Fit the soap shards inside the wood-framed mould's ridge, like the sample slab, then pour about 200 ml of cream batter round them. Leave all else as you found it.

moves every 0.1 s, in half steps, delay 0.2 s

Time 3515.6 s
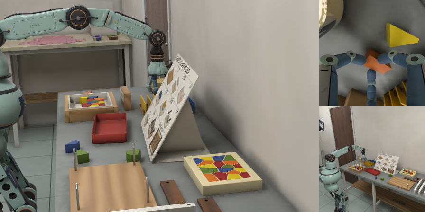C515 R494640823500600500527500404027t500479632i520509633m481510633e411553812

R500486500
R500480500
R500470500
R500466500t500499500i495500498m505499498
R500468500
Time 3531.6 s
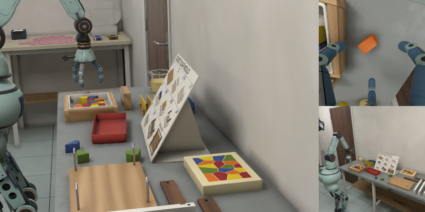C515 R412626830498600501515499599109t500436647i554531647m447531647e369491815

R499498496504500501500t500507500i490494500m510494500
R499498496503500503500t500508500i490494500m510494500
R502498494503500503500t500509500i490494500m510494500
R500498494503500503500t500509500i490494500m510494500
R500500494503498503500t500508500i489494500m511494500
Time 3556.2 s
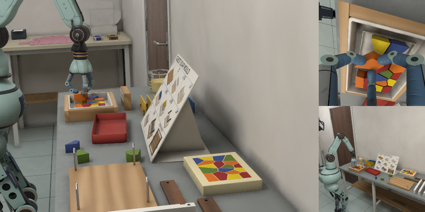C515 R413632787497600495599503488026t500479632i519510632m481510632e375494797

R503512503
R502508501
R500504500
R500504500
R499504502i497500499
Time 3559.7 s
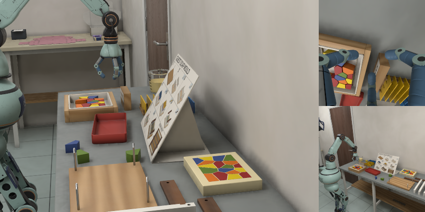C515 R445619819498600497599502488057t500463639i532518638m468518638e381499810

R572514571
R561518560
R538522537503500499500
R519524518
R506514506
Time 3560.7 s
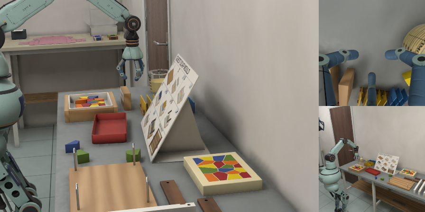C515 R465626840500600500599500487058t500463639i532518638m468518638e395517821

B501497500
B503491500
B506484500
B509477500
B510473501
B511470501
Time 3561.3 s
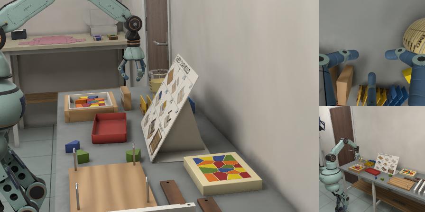C515 R469626834500600500599500487058t500463639i532518638m468518638e399517815

B512467500
B513466500
B512467501
R500500500 B512469501
B511472500
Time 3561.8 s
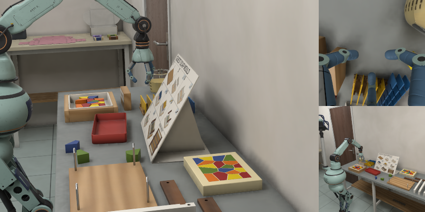C515 R480626818500600500599500488058t500463639i532518638m468518638e409517799

B509476500
B507481500
B505486500
B502493500
hold
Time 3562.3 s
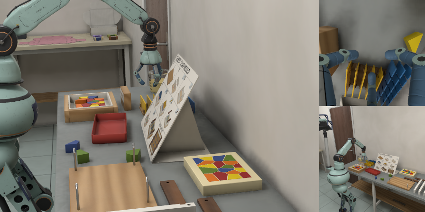C515 R487626807500600500599500488058t500463639i532518638m468518638e417517788

hold
hold
hold
hold
R502492501498490499500
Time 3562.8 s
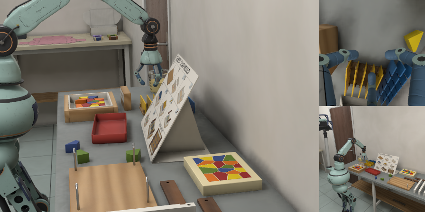C515 R487626807500600500599500488058t500463639i532518638m468518638e417517788

R503484503494478498500
R510476508491460497500
R517474511486444497500
R525478513482432498500
R528486516478424501500
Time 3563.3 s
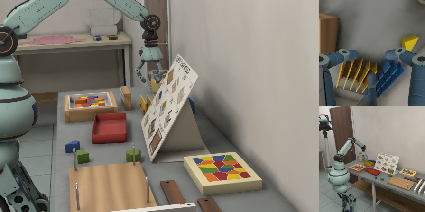C515 R489621808503600493599498517058t500463639i532518638m468518638e416517790

R530490517476420502500
R528496516475422504500
R529498515474422508500
R529500515473424511500
R528502516472424513500
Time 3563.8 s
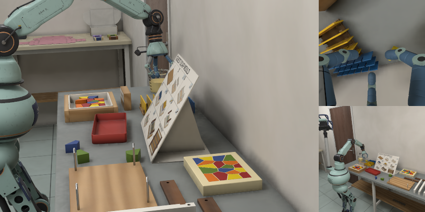C515 R497618812510597478567510574058t500463639i532518638m468518638e417521796

R528504516471422515500
R529504515470426519500
R530506517467426522500
R530510517467430522500
R530516517466432524500
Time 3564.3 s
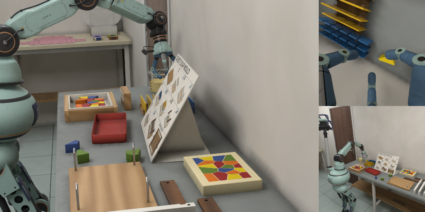C515 R506619816518590460493542590058t500463639i532518638m468518638e421536805

R525520513470440523500
R520524509473450522500
R512524507479464516500
R507522505488476510500
R502510501494488504500
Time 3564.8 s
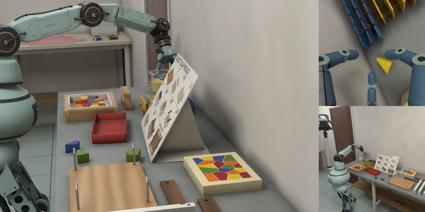C515 R512624819524582448442555560058t500463639i532518638m468518638e423553811

hold
hold
hold
R502512501
R502522501500502500500
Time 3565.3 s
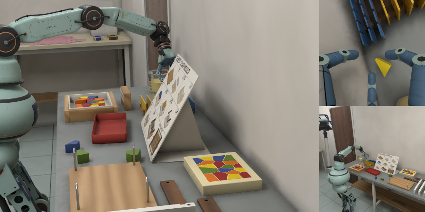C515 R512625819525581447438556555058t500463639i532518638m468518638e423554812

R502528501
R500528500
R500528500
R500524500
R500520500
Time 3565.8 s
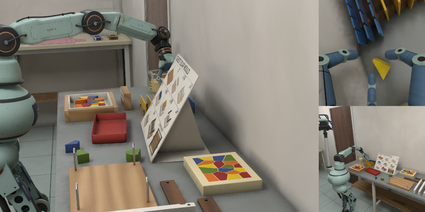C515 R513632819525581447438556555058t500463639i532518638m468518638e424560812

R500512500
R496508499
R492504497
R489500496
R485500495
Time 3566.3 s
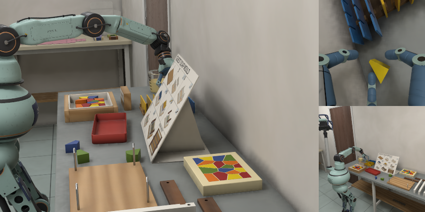C515 R512636819525581447438556555058t500463639i532518638m468518638e424560812

R481500493
R477498492
R476498491
R476500491
R479500493
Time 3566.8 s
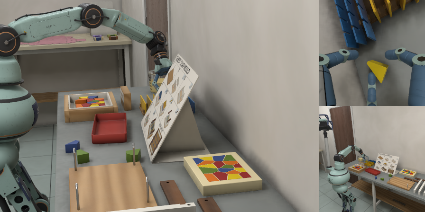C515 R507636817525581447438556555058t500463639i532518638m468518638e423552812

R481500493
R487500495
R492500497
R496500499
hold
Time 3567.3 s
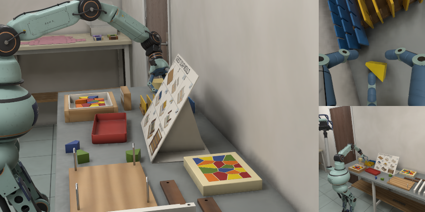C515 R502636815525581447438556555058t500463639i532518638m468518638e421544811

R502496501
R504492501
R504482501
R502470501
R500462500
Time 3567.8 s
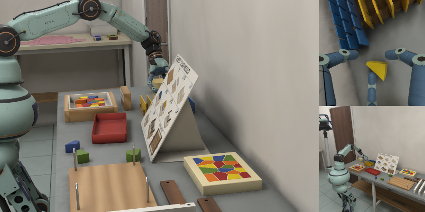C515 R503634815525581447438556555058t500463639i532518638m468518638e421543811

R500462500
R500468500
R500478500
R500488500
hold
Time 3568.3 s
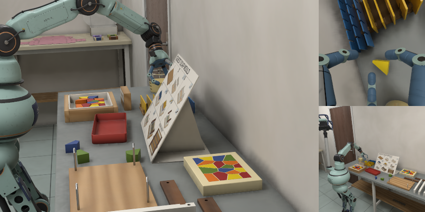C515 R503625815525581447438556555058t500463639i532518638m468518638e419538810

R500500500
hold
Rt500503498i495497494m505497494
R499498502504504499500t500513494i490494494m510494494
R499496504511510498500t500511495i495497498m505497498
R499502504518518496500t500501499i499500501m501500501
R499512504527528495500t500494500i496498499m503498499
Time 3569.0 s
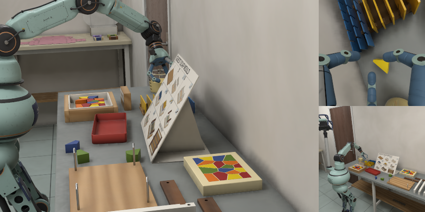C515 R502624816524582448440554558043t500470635i526515634m474515634e419537810

R499516504538540495500t500501500i497498498m503498498
R498518506544548497500t500498501i493496496m507496496
R498520506547556500500t500499500i498499499m502499499
R501520504545558504500t500505498
R501520504540552506500t500507497i499499500m501499500
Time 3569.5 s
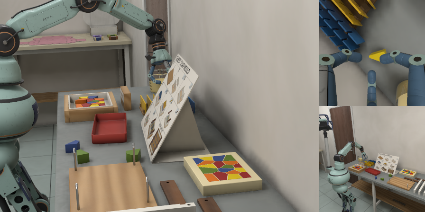C515 R501628818513595470468532589036t500470635i521512632m479512632e421535804

R501518504533544508500t500503498i501500500m499500500
R499516504523532508500t500501499i499499500m501499500
R499512504515520505500t500501500i501501500m499501500
R499508502508510503500
hold
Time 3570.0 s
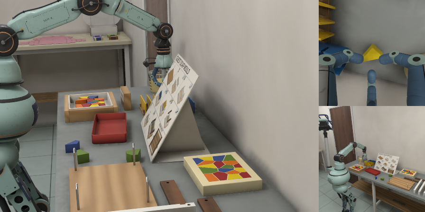C515 R501634820500600499509501600032t500474632i520512632m479511632e425538795

hold
hold
R498506499500498500500
R496514499
R496520499
R498520499
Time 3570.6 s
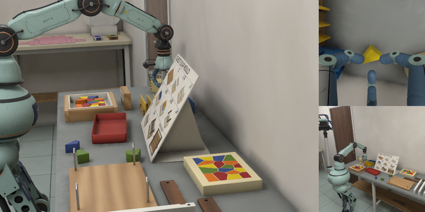C515 R501635820500600500509500600033t500475633i521513632m479512632e426538795

R500518500
R500516500
R500512500
R500508500
hold
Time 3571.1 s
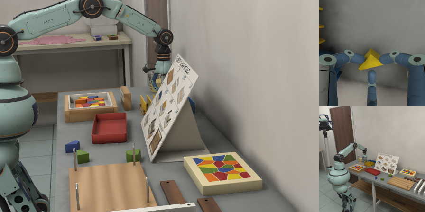C515 R500640820500600500509500600033t500475633i521513632m479512632e426540795

hold
Rt500505500i496498500m504498500
hold
Rt500505500i496498500
Rt500503500i496497500m504498500
Rt500503500i496497500m504498500
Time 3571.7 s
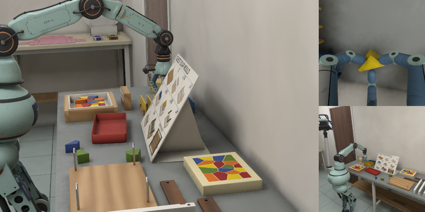C515 R501640820500600500509500600026t500480633i518511632m481511632e426541795

Rt500498500i499499500m500500501
Rt500500498i498499498m502498498
Rt500503497i495498496m505497496
Rt500505498i495497497m506496496
Rm506497497
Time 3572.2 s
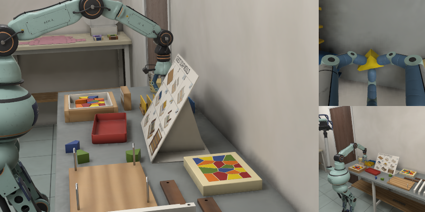C515 R500640820500600500509500600023t500480632i516509632m483510633e426541795

hold
R500496500
R500492500
R500486500
R500480500
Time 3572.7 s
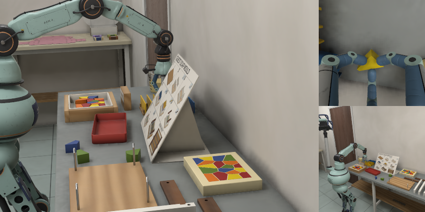C515 R501640820500600500509500600023t500481633i516509632m483510633e426540795

R500472500
R500468500
R500468500
R500472500
R500484500
